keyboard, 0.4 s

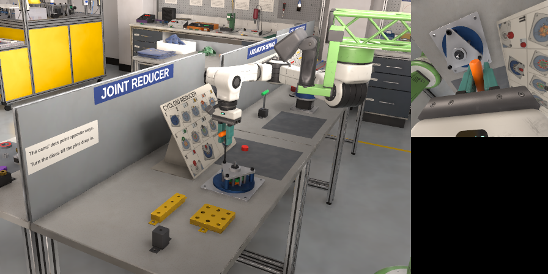R 96 563 1416, 0 100 0, -81 0 59, 21. Base. Camera 1570, 2 36 93, 100 -4 0

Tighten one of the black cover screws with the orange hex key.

> a1 w3 e45 x21
